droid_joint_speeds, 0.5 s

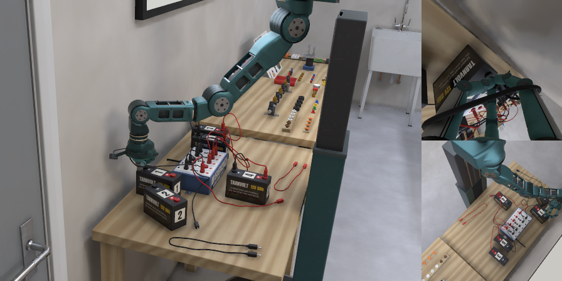R joints -36 37 55 0 -91 114, 504 198 125, 14 -62 -77, 15 -76 64, 3, tips 0 -2 149, 12 7 151, -12 7 151. Torso joints 791. Base. Camera -135 1632 888, 25 -89 -39, -95 -29 6

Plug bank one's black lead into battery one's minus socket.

[0.12, -0.12, 0.35, 0.26, -0.14, -0.09, 0.82, 0.000, -0.053, 0.013, 0.037, 0.022, 0.018, -0.037, 0.021, 0.016, 0.000, 0.000, 0.000, 0.000]
